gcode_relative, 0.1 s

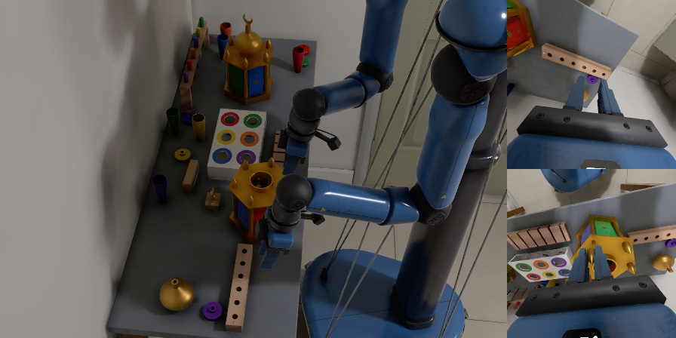R 328 -42 198, 16 -5 -99, 26 96 -1, 15. L 431 214 187, 24 0 -97, 5 100 2, 27. Base. Camera 592 1054 1404, -11 -67 -73, -99 16 0

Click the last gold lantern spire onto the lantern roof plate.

T1 G91 G1 X-0.2 Y0.0 Z-3.6 A0.0 B0.0 C0.0 S0.5
